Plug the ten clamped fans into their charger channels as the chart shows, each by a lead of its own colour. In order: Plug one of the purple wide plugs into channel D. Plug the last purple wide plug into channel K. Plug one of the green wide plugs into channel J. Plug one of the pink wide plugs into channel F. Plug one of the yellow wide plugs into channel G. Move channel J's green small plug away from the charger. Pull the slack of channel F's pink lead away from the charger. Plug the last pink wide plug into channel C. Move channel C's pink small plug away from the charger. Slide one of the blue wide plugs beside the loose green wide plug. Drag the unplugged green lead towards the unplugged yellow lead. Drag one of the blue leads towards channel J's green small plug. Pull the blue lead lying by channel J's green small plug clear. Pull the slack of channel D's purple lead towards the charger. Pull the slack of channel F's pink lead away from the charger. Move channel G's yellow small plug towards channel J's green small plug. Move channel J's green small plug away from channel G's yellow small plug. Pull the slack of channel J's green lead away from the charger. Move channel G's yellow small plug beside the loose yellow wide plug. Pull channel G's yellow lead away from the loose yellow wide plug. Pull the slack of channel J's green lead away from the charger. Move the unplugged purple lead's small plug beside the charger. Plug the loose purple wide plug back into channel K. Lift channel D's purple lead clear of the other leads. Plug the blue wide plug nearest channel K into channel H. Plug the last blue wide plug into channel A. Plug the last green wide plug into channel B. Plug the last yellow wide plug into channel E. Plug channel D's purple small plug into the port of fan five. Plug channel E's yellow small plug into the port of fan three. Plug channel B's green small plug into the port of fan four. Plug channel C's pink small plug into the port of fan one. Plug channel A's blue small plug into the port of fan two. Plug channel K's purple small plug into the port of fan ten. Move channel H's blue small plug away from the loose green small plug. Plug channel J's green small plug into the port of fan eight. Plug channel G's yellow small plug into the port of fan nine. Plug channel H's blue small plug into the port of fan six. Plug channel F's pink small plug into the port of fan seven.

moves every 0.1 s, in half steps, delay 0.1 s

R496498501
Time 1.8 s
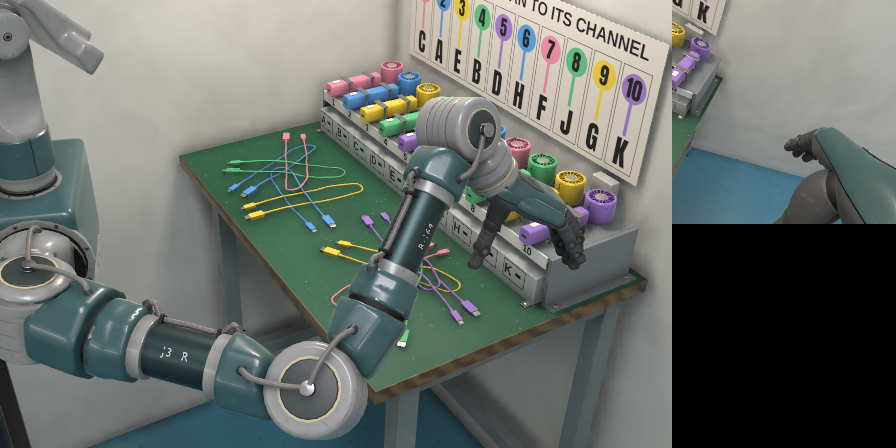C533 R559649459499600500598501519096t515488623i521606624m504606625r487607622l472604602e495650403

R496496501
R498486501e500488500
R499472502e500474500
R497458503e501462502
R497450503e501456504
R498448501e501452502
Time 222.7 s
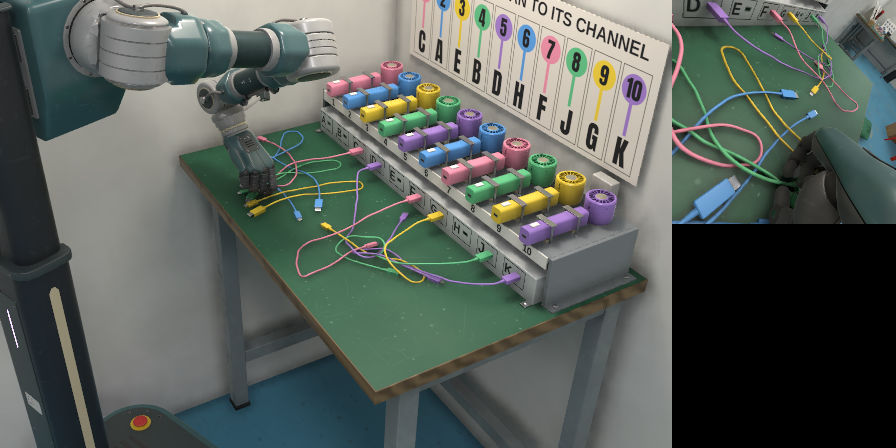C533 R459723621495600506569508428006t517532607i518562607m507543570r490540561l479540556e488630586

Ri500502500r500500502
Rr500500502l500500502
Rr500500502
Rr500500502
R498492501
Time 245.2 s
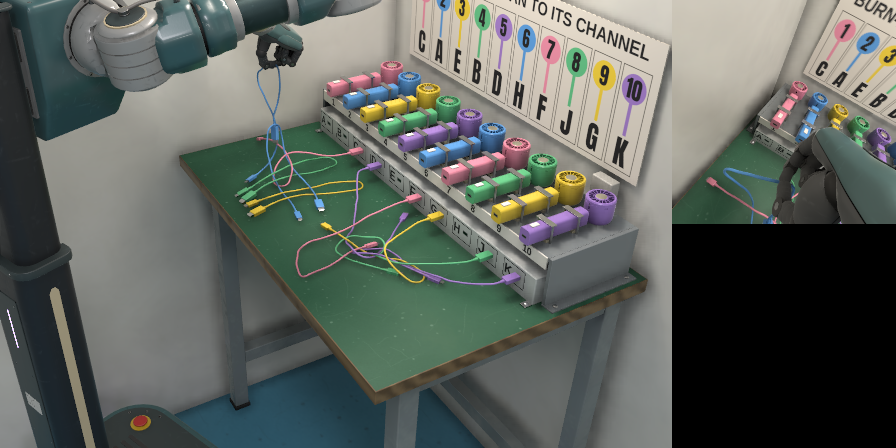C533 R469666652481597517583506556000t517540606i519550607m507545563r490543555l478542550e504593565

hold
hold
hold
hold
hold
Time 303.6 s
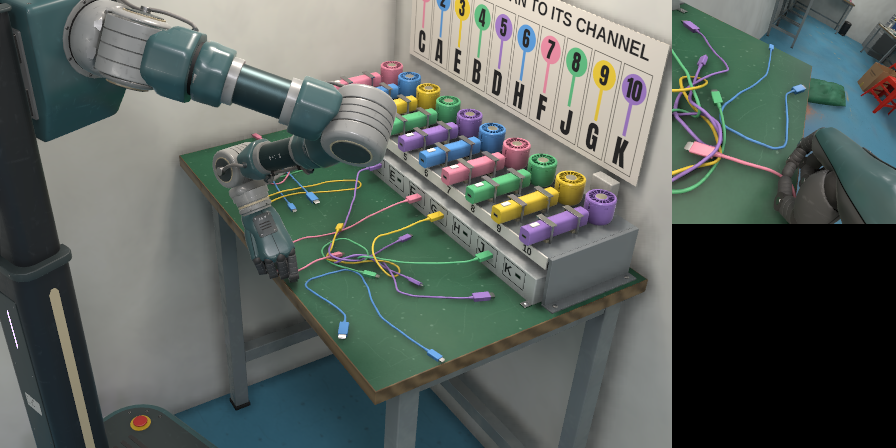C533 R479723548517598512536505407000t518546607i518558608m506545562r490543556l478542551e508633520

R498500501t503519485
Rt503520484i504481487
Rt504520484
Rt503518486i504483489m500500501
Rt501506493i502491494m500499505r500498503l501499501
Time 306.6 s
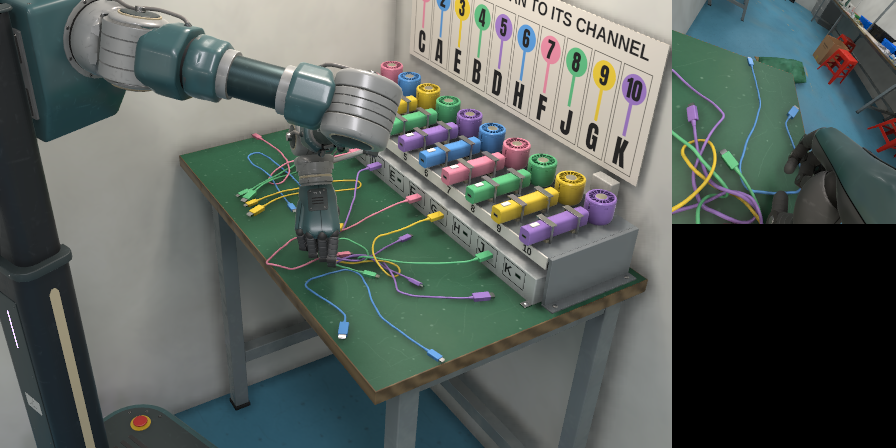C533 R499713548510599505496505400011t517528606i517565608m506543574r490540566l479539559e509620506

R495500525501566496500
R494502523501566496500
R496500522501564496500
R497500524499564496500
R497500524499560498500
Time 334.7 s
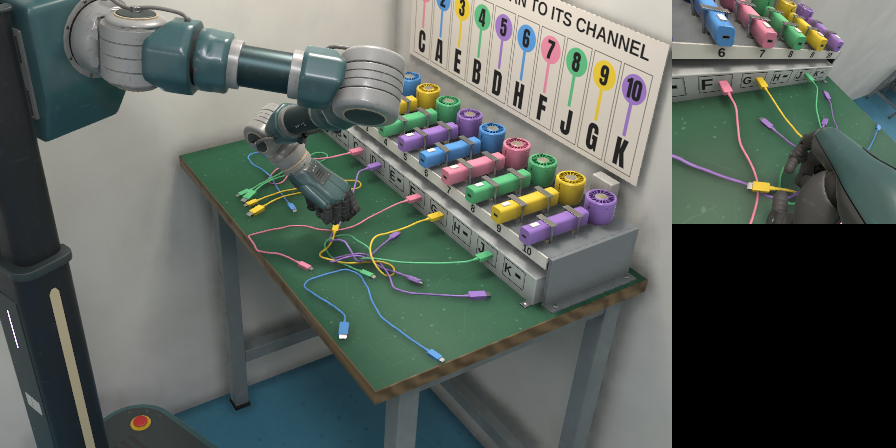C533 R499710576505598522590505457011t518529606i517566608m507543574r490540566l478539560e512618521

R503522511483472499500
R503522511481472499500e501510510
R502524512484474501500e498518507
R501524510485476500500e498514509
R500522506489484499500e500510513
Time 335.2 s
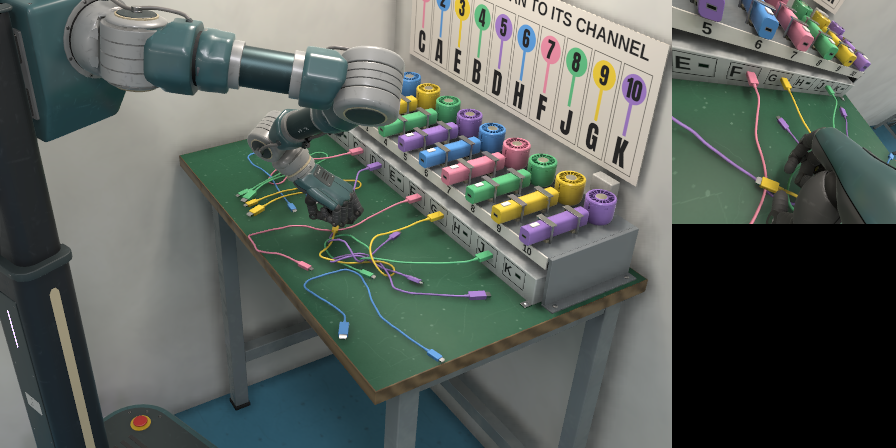C533 R500716578502600508597500477011t518529606i517566608m507543574r490540566l478539560e512620526

R497520503494492500500
R496518501
R498514501
hold
hold
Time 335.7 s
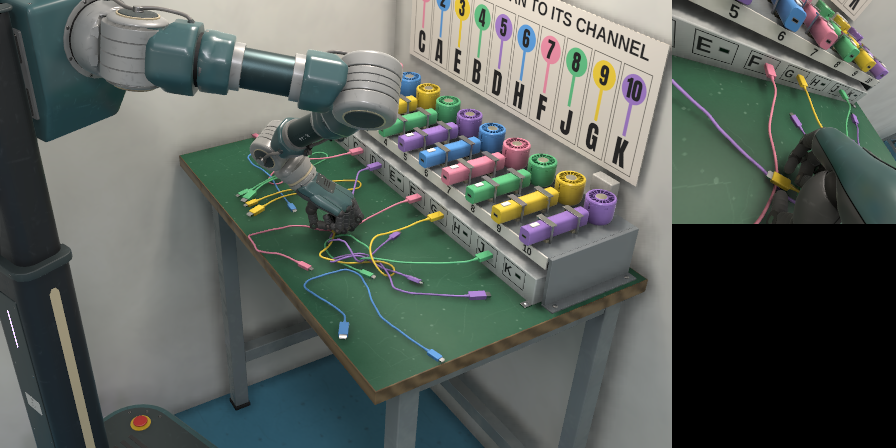C533 R500721579501600503599499485011t518529606i517566608m507543574r490540566l478539560e512623529

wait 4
R500498500
hold
hold
hold
R494500500t500504500i501495500
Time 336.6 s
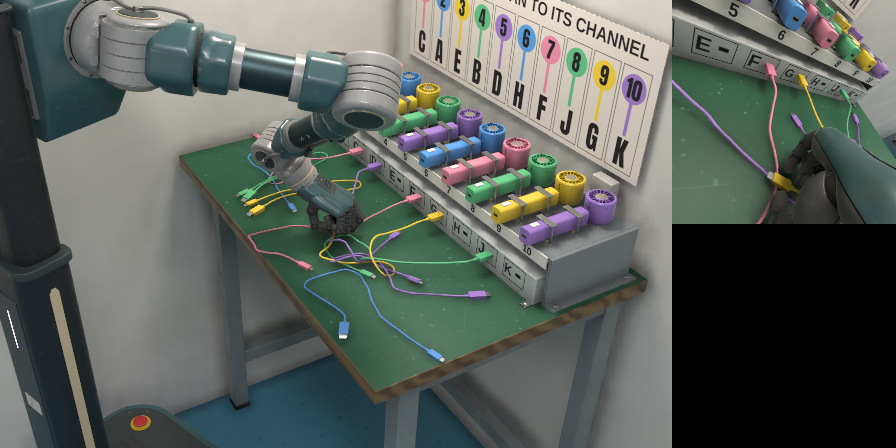C533 R501721579501600504599499485011t518529606i517566608m507543574r490540566l478539560e512623528

R492502500
Ri501495500
Rt500502500i501495500
Rt500502500i500495500
Rt500502500i500495500
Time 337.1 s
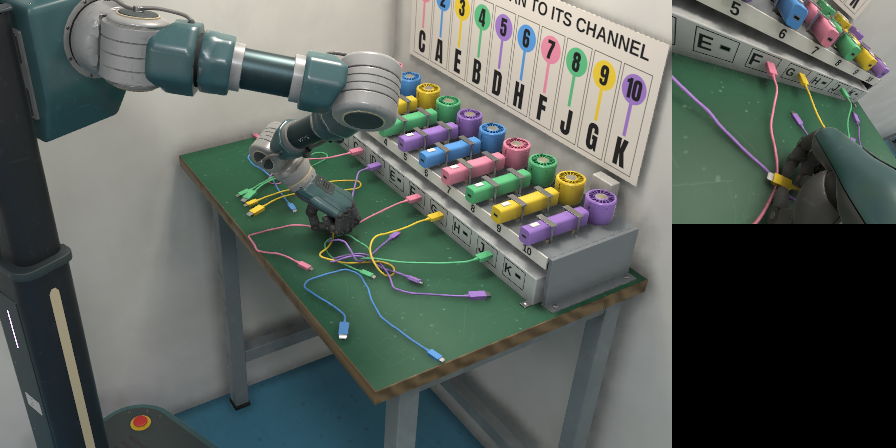C533 R500722579501600504599499485003t518533607i519559608m507543574r490540566l478539560e511623529

Rt500499499i500499499
Rt501502498i501497497m500500498r500500498l501501499
R498498501t500506497i501494496m500500497r500500497l501500497
R500492500498502501500t501507497m500500497l501500497
R501484498496504501500t500507497i501492497m500500497r500500497l501500497
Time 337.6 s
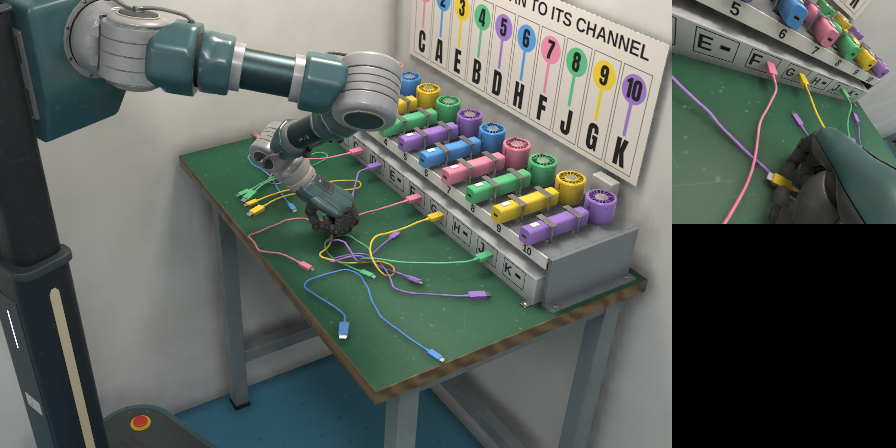C533 R500722579501600503599499485001t518534606i519557607m507543572r490540564l479539558e511623529

R505478494494510500500m500500497r500500497l501500497
R510480491494518500500t500507497m500500497
R514484485492528502500m500500497r500500497l500500498
R516490478492538502500
R515494474490544503500i502492495m500500497r499500497l500501498
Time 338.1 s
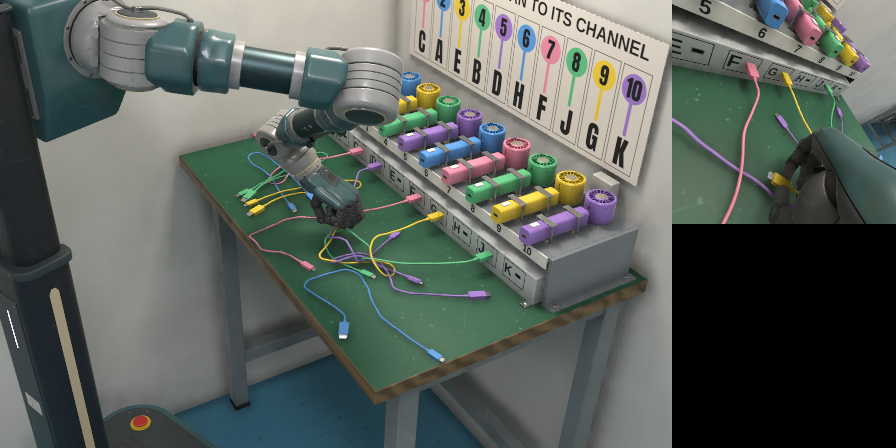C533 R503717577500600498595500469001t518534606i518557608m507544567r491540560l479539554e512621528

R515498474491546505500
R515498474493548504500m500500497r500501498
R515500473495548504500m500501498l500501499
R512502471497548503500
R510506472496546501500m500501499r499501499
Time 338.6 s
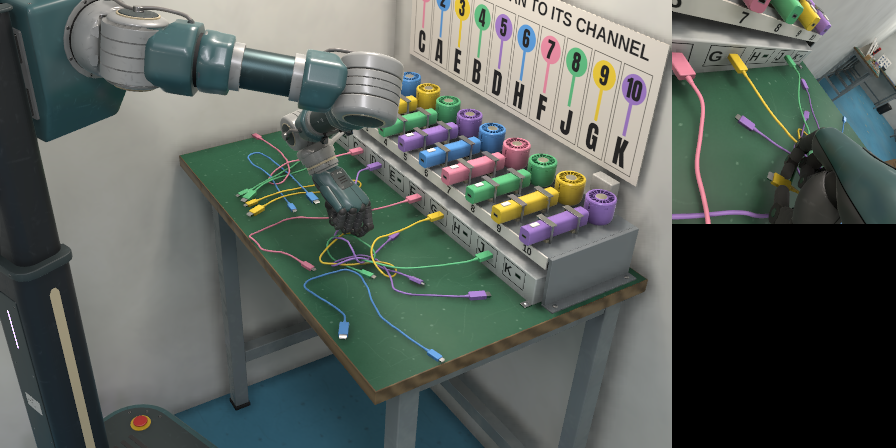C533 R507717570494600493574500433001t518534606i519556608m507544564r490541557l479541552e512622527

R506510477496538501500
R502512485498526501500
R497516490500516500500t500508496i501491495r500501499l500501499
R496514493500510500500
R497510497
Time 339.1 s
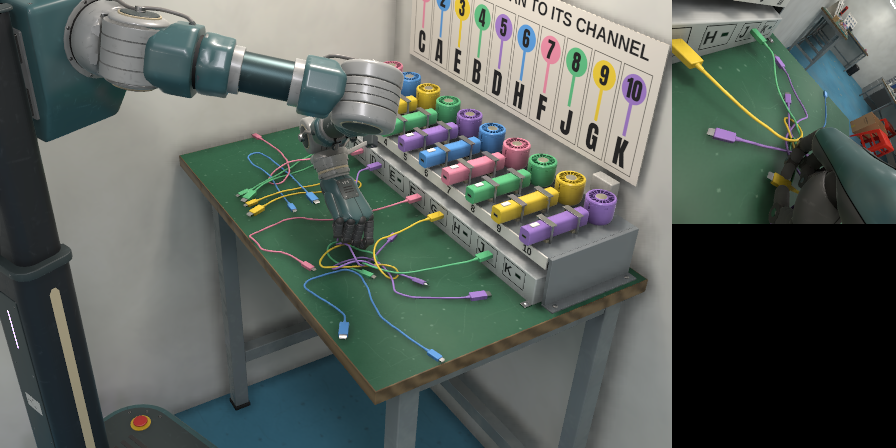C533 R508720565492599493555499416002t518534606i519556608m507545563r490542556l478542551e511624526

hold
hold
hold
hold
hold
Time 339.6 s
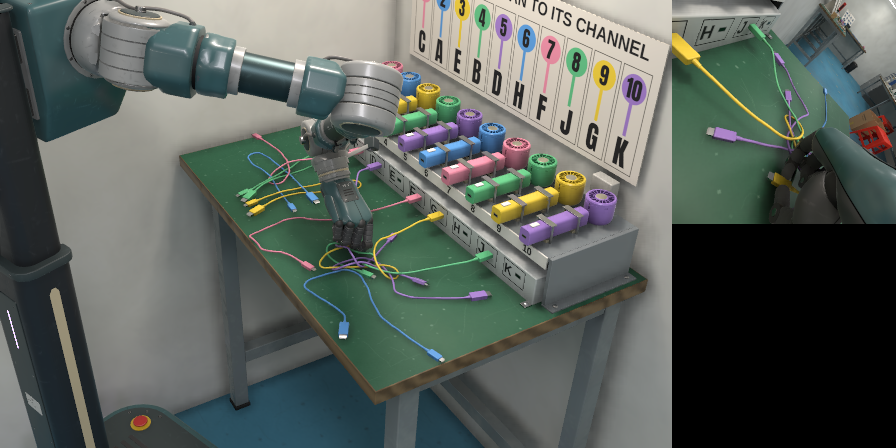C533 R508721565492599493554499416001t518535606i519556608m507545563r490542556l478542551e511625526

hold
R496492501501500502500
R496484501499500502500e502488499
R496480499497500503500e502486501
R496482499497500503500
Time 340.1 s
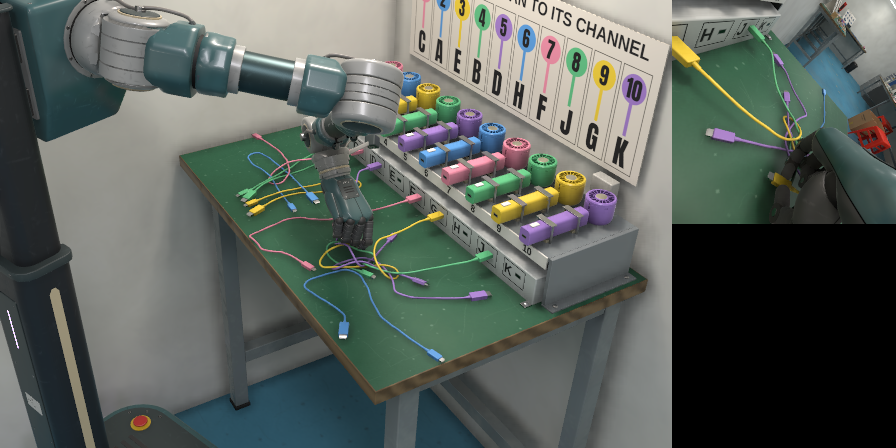C533 R508719565490599493554499416001t518535606i519556608m507545563r490542556l478542551e511624526

R493484498497500505500
R488486495497500505500
R484488494497500505500
R484490496
R489494497
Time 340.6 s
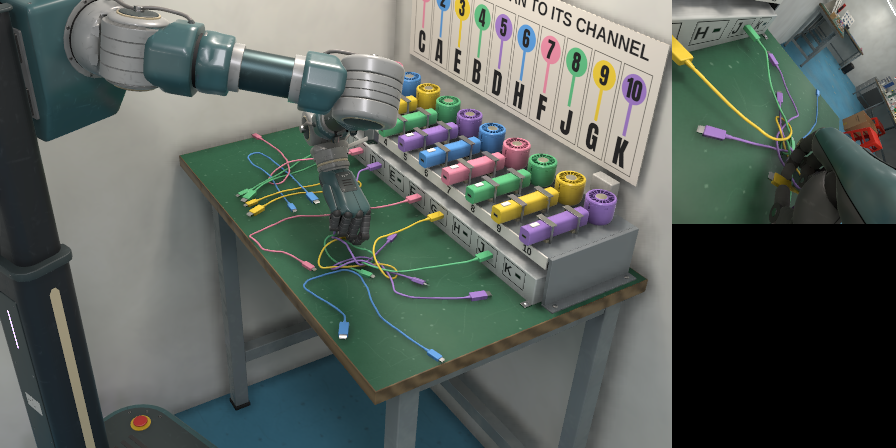C533 R506716564486599490554499416001t518535606i519556608m507545563r490542556l478542551e512622525

R494498500498500501500
R498500499
hold
hold
hold
R506496505
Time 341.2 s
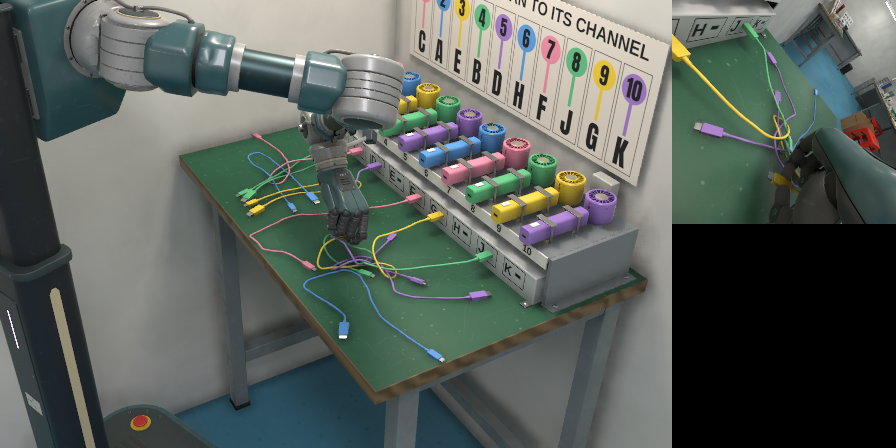C533 R505716564486598490554499416001t518535606i519556608m507545563r490542556l478542551e512622525

R514494510
R519494513
R518492511
R516490510
R513486509
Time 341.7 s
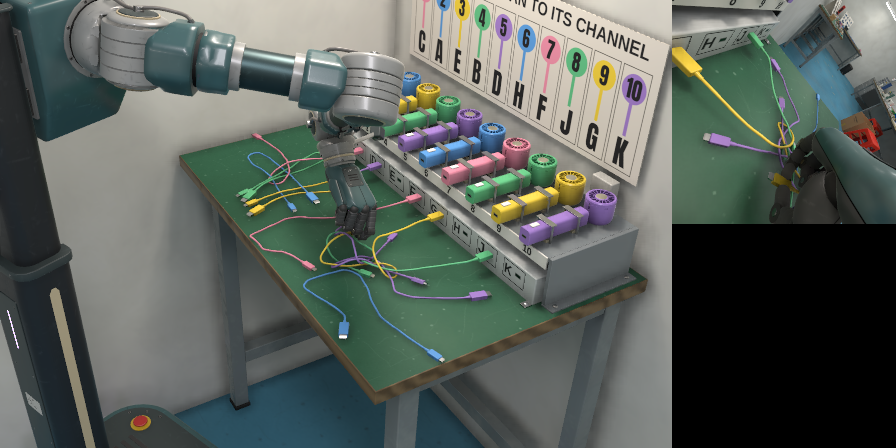C533 R509714567486598490554499416001t518535606i519556608m507545563r490542556l478542551e512621526

R511482507
R510482505
R505488503
R501494502
hold
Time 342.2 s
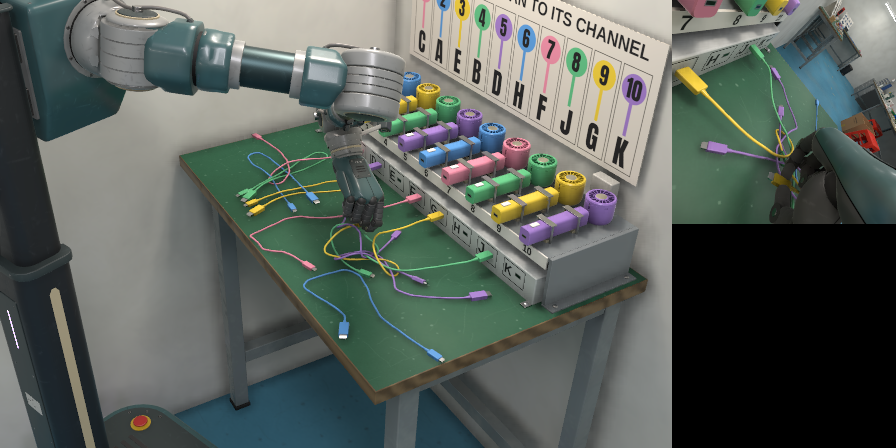C533 R512711568486598490554499416001t518535606i519556608m507545563r490542556l478542551e512620526

hold
hold
hold
hold
hold
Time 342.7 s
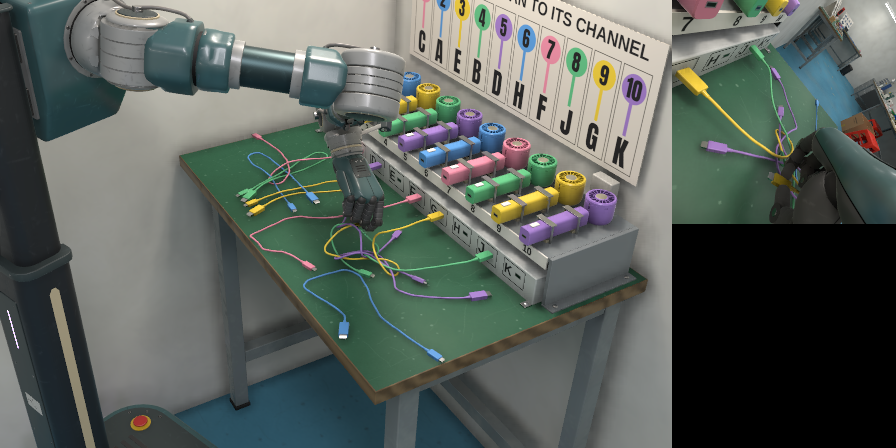C533 R512711568486598490554499416001t518535606i519556608m507545563r490542556l478542551e512620527

hold
hold
hold
hold
hold
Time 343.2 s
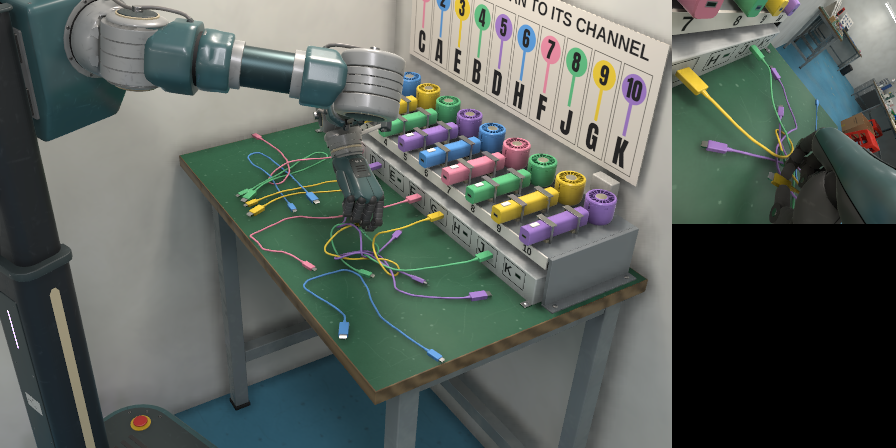C533 R512711568486598490554499416001t518535606i519556608m507545563r490542556l478542551e512620527

hold
R499492498
R499486498
R494484495
R487486491
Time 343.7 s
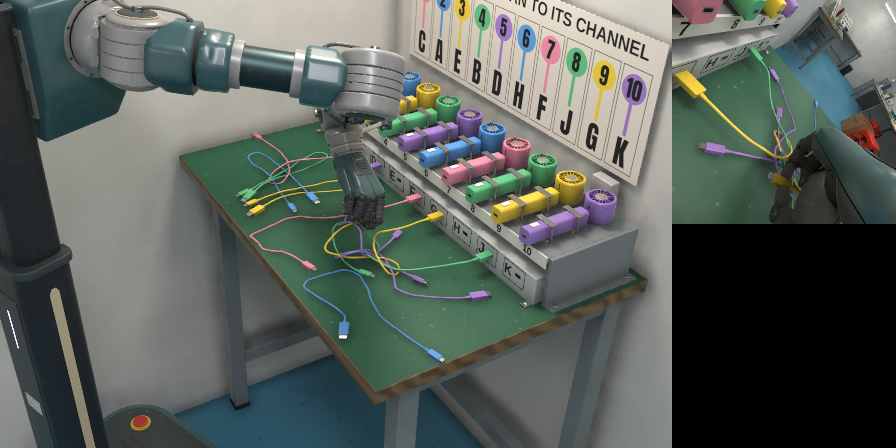C533 R512710568486598490554499416001t518535606i519556608m507545563r490542556l478542551e512619526

R481490487
R479496486
R479502486
R479504486
R477506486
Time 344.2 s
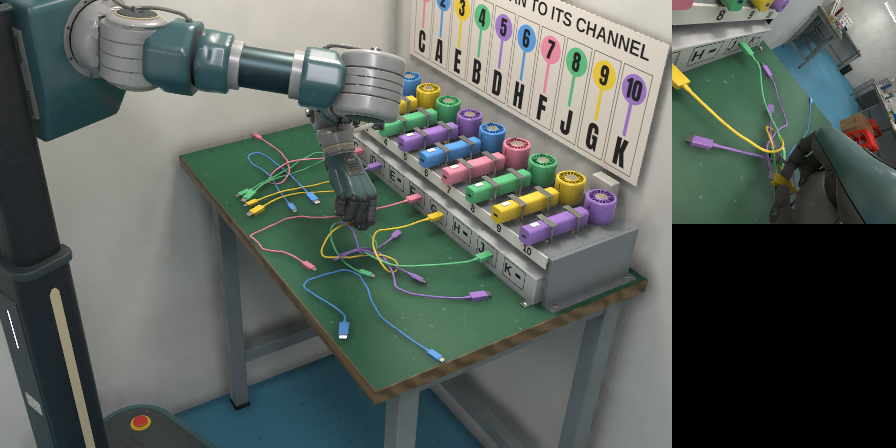C533 R509708565486598490554499416001t518535606i519556608m507545563r490542556l478542551e512619523

R477508486
R484506490
hold
hold
hold
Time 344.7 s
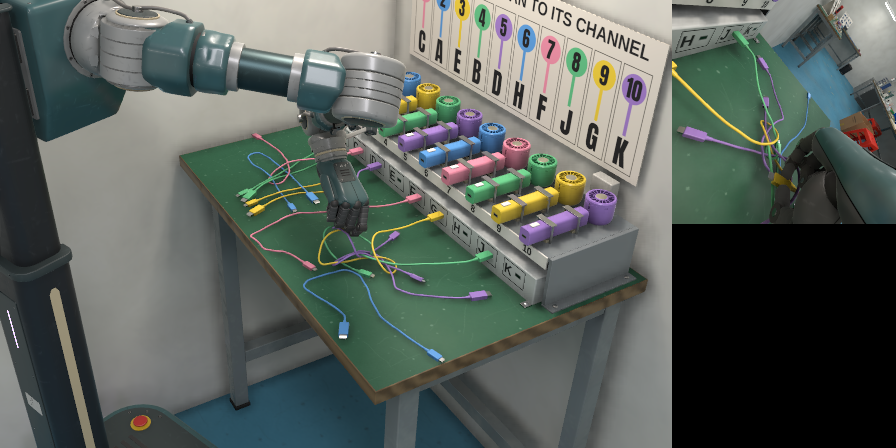C533 R505710562486598490554499416001t518535605i519556608m507545563r490542556l478542551e512620522

hold
hold
hold
hold
R495508497
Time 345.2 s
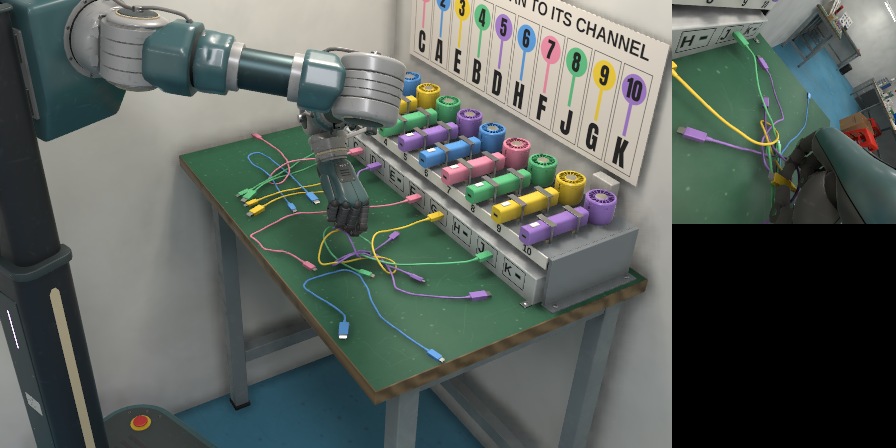C533 R505710562486598490554499416001t518535605i519556608m507545563r490542556l478542551e512620522

R490518495
R488524493
R490524495
R493522496
R493520498502500499500
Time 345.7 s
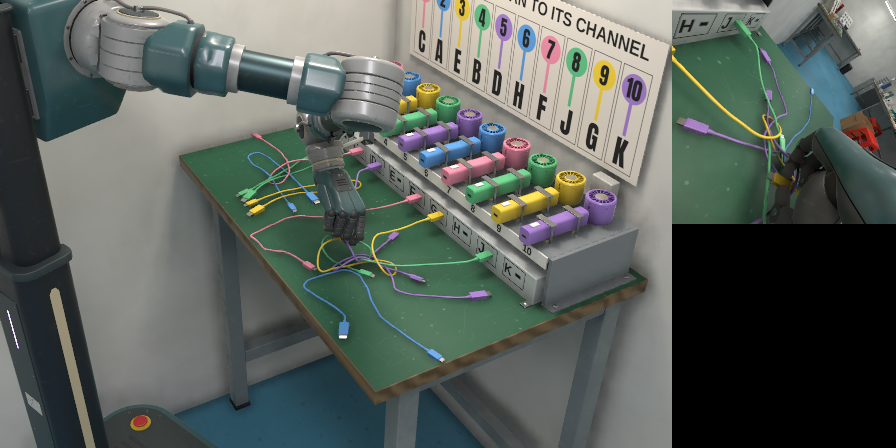C533 R504715561486598490554499416001t518535606i519556608m507545563r490542556l478542551e511622523

R495520497
R495522497
R496522499
R494520500
R496512499
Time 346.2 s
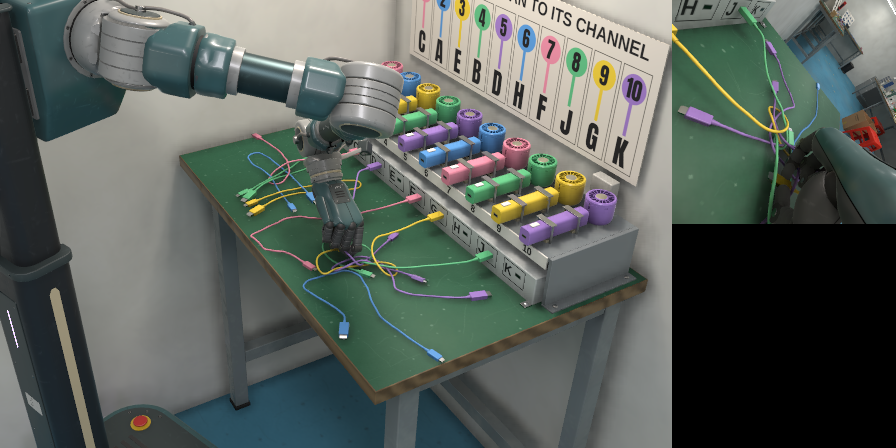C533 R503721561486599490554499416001t518535606i519556608m507545563r490542556l478542551e511625524

hold
hold
hold
hold
hold
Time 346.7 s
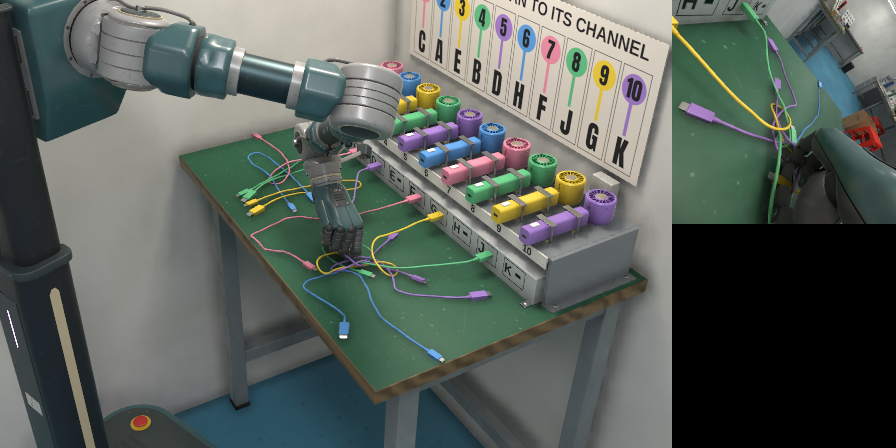C533 R503722561486599490554499416001t518535606i519556608m507545563r490542556l478542551e511625524

hold
hold
hold
hold
Rt501507497r500501500
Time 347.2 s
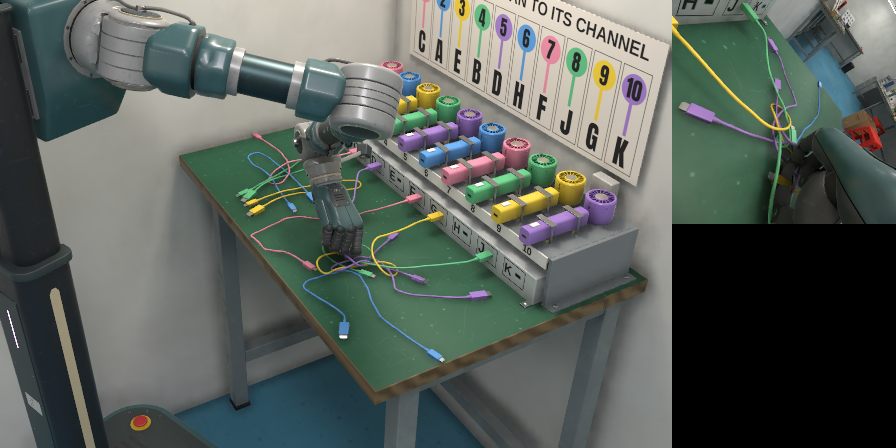C533 R503722561486599490554499416001t518535606i519556608m507545563r490542556l478542551e511625524

Rt500503499i500497497m500499503r500499502l500499501
Rt500497500i499505499m499499506r500498506l501498505
Rt500494502i499509500m500498508l501497507
Rt500493502i499509500m500499509l501498507
Rt499495501i499507500m500501508r500500502
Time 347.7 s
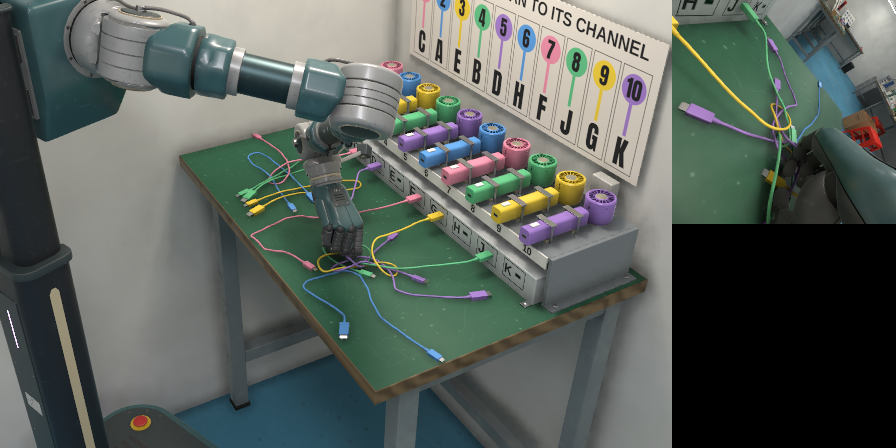C533 R503722561486599490554499416005t518532606i518561607m506543569r490540561l479540555e511625524

Rt500497500i500502500r500500502
Rt500498499m500501501r500500502
R498496501i500499500m500500499r500500502
R498490501i500499500r500500502
R500482500t499500500r500500502
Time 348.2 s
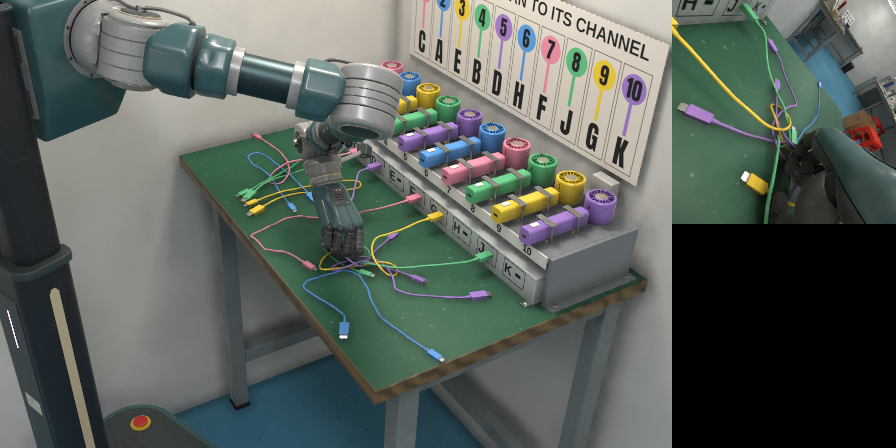C533 R503721561486599490554499416014t518526606i518566608m506544575r490540565l479539559e511625524

R501476502t500502500e503484495
R502470501501500498500t500501500e503478491
R502462501504500493500t500502499i500497499m500500499r500500499
R505458496507504488500t500501500i500499500r499500500
R507460488510512484500i500501500r500500501
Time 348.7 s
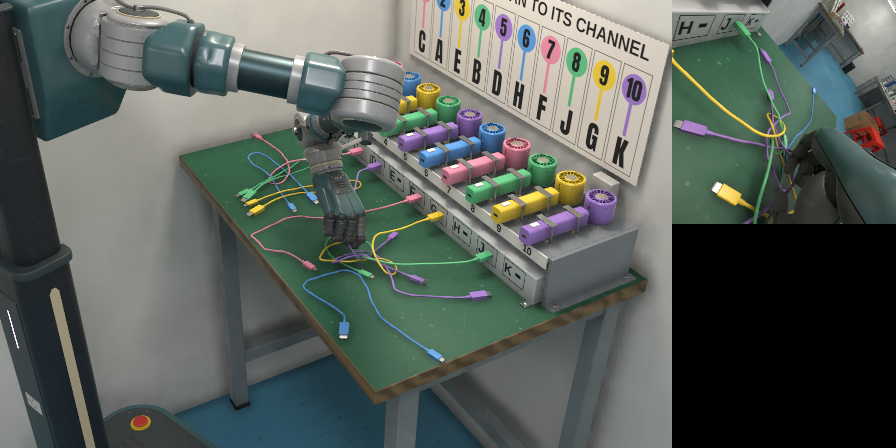C533 R504714561489599492554499416011t517528606i518564607m507544574r490540566l479539559e511621522

R508468479510522484500r500500501
R508480472509528487500
R508492470507532489500
R507498469507534489500
R507500467507536488500i500499500
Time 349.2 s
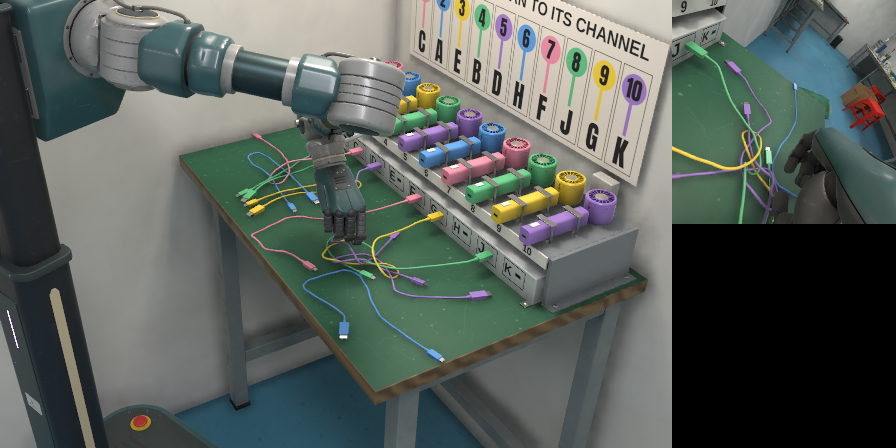C533 R507709556500600501534501406011t517529606i518566608m507544574r490540566l479539559e510618513

R507500467507536488500
R507500469505534488500
R507500469505534488500
R506500473505530490500
R503498482503518495500
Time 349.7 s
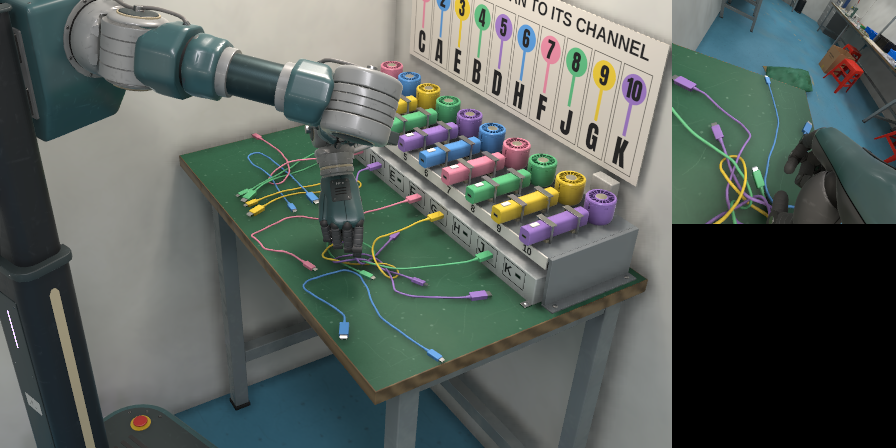C533 R510709547512599504504504400011t517529606i518565608m507544574r490540566l479539559e508618505

hold
hold
R477500515499490498500
R456500528499482498500
R444500536500476500500
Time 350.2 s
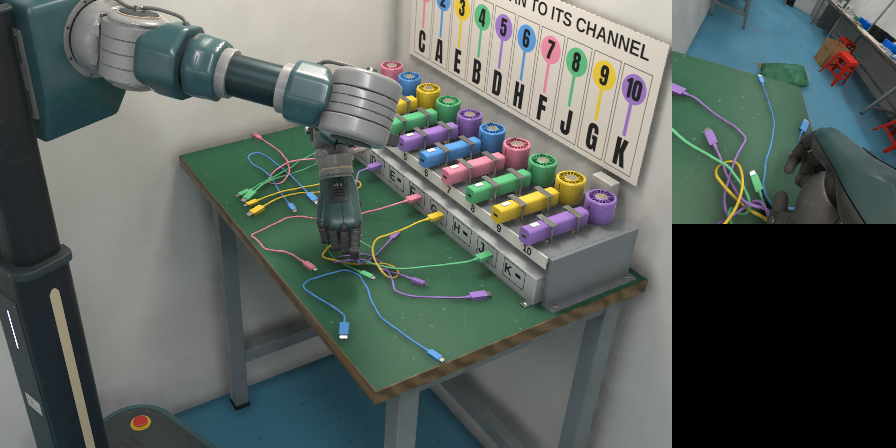C533 R509709547514599505501505400011t517529606i518565608m507544574r490540566l479539559e508618504

R444498536500476500500e510508541
R444498536502474499500
R450498534502476499500
R467500521500486500500
R485500507
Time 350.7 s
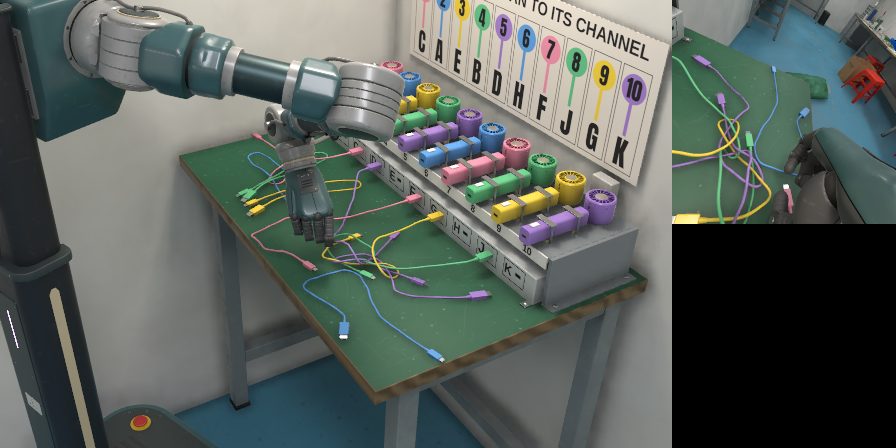C533 R495709557513599508524505403011t517529606i518565608m507544574r490540566l479539559e510621514

hold
hold
R519502488500524500500
R541506475501550498500
R554508465501564498500
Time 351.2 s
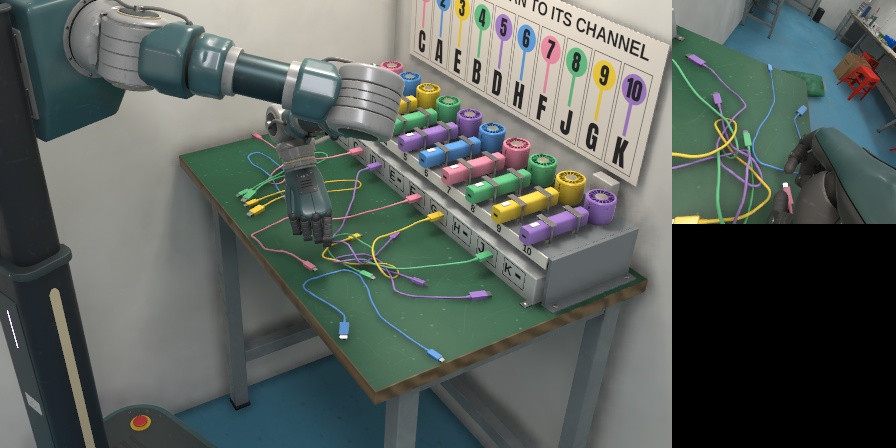C533 R497709556514599507514505401011t517529606i518565608m507544574r490540566l479539559e510621515

R554506465501566498500
R553506467501566498500
R553506467501564498500
R552506465501564498500
R549506468501560498500
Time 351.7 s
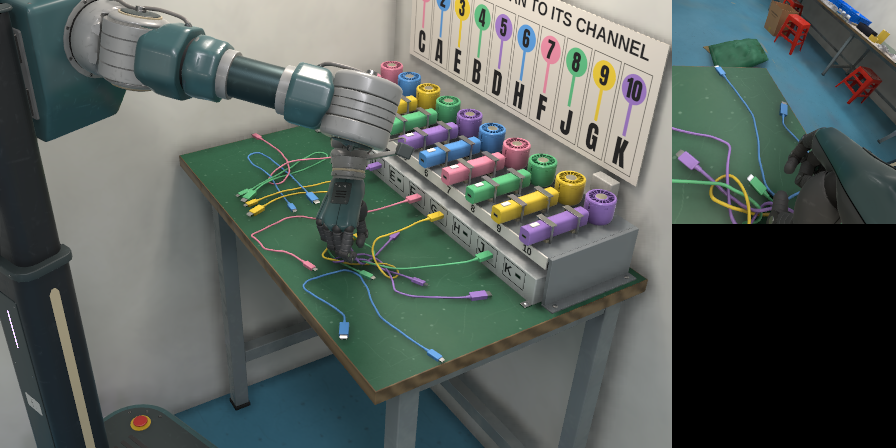C533 R512711547517598499457506410011t517529606i518565608m507544574r490540566l479539559e508620506

R531504478500538500500
R510500493500514500500
hold
hold
R503518495501500498500t500502500i500498500e502502508
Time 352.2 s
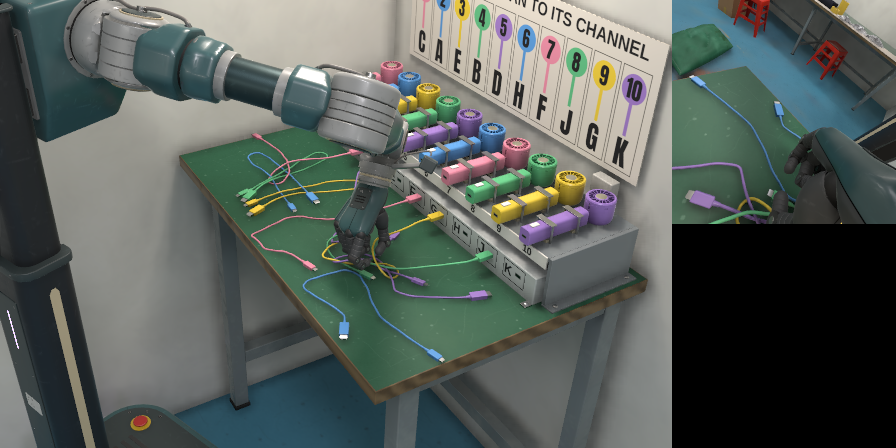C533 R517712543517598495438507422011t517529606i518565608m507544574r490540566l479539559e508619503

R508538493t500503499i500497499r500500499e504504513
R506542494501500498500t500502500i500498500e502514512
R503532497501500498500t500503499i500497499e500514508
R499524498t501507497i501494497m500500497r500500497l500500498e500512506
R498520501t500499500i500499500m500500501r500500501l500501500e503504511
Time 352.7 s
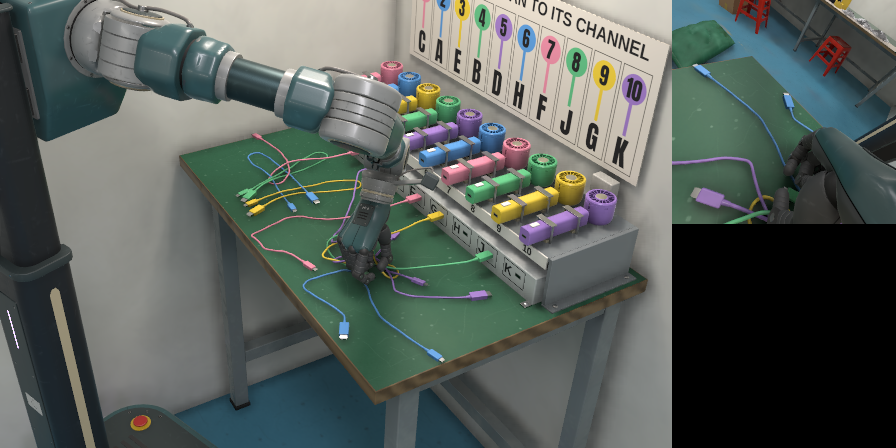C533 R519720542519598496438508422006t517532606i518562607m507543574r490540566l479539559e508621505

R495516504t500498502i500502502r500500501l500500501e501508510
R494510506e500508506
R492506507t500498501e500508506
R490504509e503502510
R487504512i499502500
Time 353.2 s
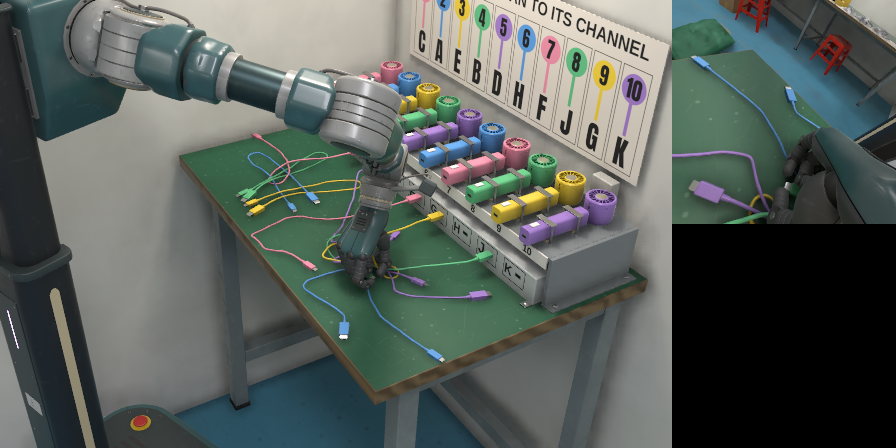C533 R519723542519598495438509422006t518532606i519562608m507543575r490540566l479539560e508623507

R485504513
R483504513t498499501
R483504513i498502501
Ri498502502
hold
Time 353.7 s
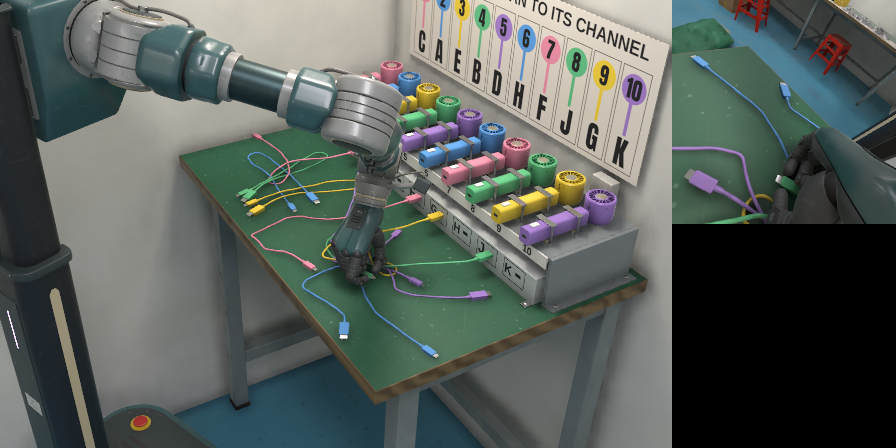C533 R516723545519598495438508422007t518531607i518562607m507543575r490540566l479539560e509623509

hold
hold
Rt498500499
Ri498503502
Ri498503503
